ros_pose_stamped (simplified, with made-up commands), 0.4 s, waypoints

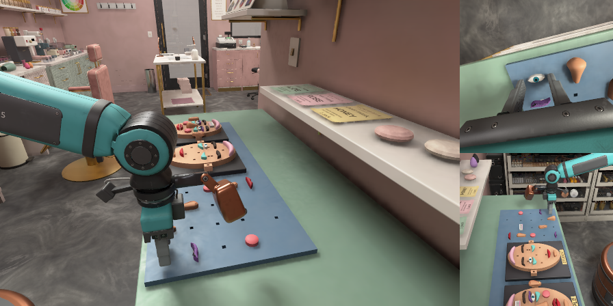R 703 0 35, 0 0 -100, -15 99 0, 42. Camera 802 -376 418, 7 90 -43, 100 -8 -1
pose: {position: {x: 0.7031, y: 0.0001, z: 0.0348}, orientation: {x: 0.073, y: -0.997, z: 0.001, w: 0.001}}
gripper: {position: 0.0419}

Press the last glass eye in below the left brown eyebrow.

pose: {position: {x: 0.7028, y: 0.0002, z: 0.0267}, orientation: {x: 0.073, y: -0.997, z: 0.002, w: 0.000}}
